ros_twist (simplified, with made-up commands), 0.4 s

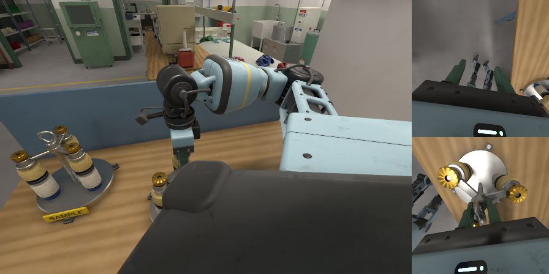R 323 -376 225, 1 0 -100, 59 -81 0, 27. L 398 253 316, 0 1 -100, 31 -95 -1, 64. Base. Head -66 38. Camera 123 -79 577, 32 -72 -61, -91 -41 0

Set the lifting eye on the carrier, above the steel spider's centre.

right_twist: {linear: {x: 0.000, y: 0.000, z: 0.000}, angular: {x: 0.01, y: 0.00, z: -1.49}}
right_gripper: {position: 0.000}
left_twist: {linear: {x: 0.000, y: 0.000, z: 0.000}, angular: {x: 0.00, y: 0.00, z: 0.00}}
left_gripper: {position: 0.064}
cmd_vel: {linear: {x: 0.000, y: 0.000}, angular: {z: 0.000}}
head: {pan: 0.00, tilt: 0.00}
